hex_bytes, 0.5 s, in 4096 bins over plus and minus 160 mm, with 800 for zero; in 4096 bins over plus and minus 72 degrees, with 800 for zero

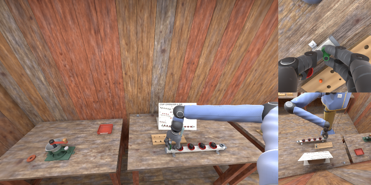R 265 784 455, 0 100 -1, -74 0 67, 2, tips 0 -15 177, 15 10 177, -15 10 177. Base. Camera 883, 0 50 87, 100 0 0

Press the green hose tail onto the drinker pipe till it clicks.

8077FD7CC800800800FF88007F47FE800800800800800800800800800
